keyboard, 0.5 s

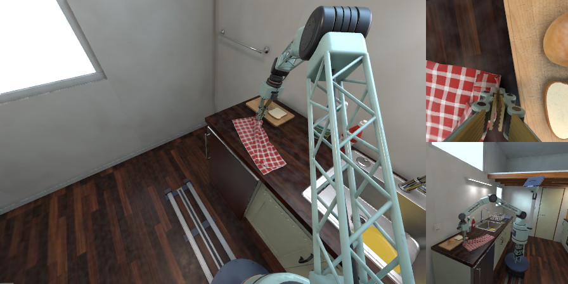R 329 704 867, -13 99 -4, 95 14 26, 2. Base. Head 19 48. Camera 907, 0 75 66, 100 0 0

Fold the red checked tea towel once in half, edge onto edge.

> a11 f3 s3 i1 e1 l4 z26
